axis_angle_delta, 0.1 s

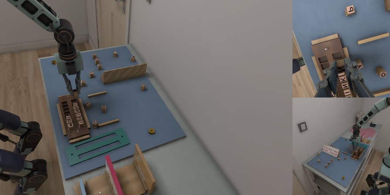R 413 -77 108, 0 1 -100, 100 -1 0, 17. Base. Camera 351 -778 781, 37 59 -72, 90 -42 11

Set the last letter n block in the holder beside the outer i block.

position: -1.0 -1.0 -1.0; rotation: -0.54 0.27 0.79 1.1; gripper: 1.1
base: 0.0 0.0 0.0
